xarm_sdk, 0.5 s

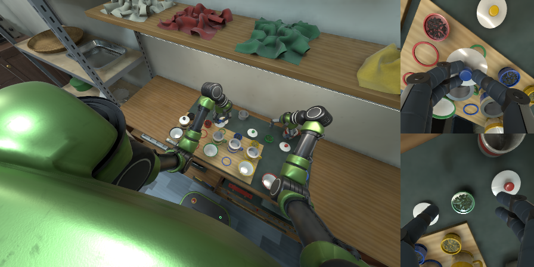R 684 -171 960, 11 -3 -99, -28 -96 0, 80, tips 0 -49 145, 12 48 147, -12 47 147. L 565 157 990, 0 1 -100, 49 -87 0, 9, tips 0 14 145, 12 -12 147, -12 -13 147. Base. Camera 94 33 1630, 45 25 -86, 49 -87 0
right.set_servo_cartesian([684.5, -170.8, 960.0, -179.9, -6.7, -16.0])
right.set_gripper_position(537)
right.move_thumb(0.0, -49.1, 145.5)
right.move_index(11.5, 47.9, 146.8)
right.move_middle(-11.5, 47.3, 146.7)
left.set_servo_cartesian([565.3, 157.1, 990.2, -179.8, -0.4, 29.5])
left.set_gripper_position(61)
left.move_thumb(0.0, 13.7, 145.0)
left.move_index(11.5, -12.3, 146.7)
left.move_middle(-11.5, -12.7, 146.5)
base.move(0.0, 0.0, 0.0)

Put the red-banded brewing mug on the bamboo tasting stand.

right.set_servo_cartesian([761.5, -255.1, 956.6, -179.8, -9.8, -12.7])
right.set_gripper_position(541)
right.move_thumb(0.0, -49.4, 145.5)
right.move_index(11.5, 47.4, 146.7)
right.move_middle(-11.5, 46.8, 146.6)
left.set_servo_cartesian([502.1, 30.5, 978.0, -179.9, 0.3, 12.3])
left.set_gripper_position(0)
left.move_thumb(0.0, 8.1, 143.1)
left.move_index(11.5, -6.0, 144.3)
left.move_middle(-11.5, -7.1, 144.6)
base.move(0.0, -0.1, 0.0)
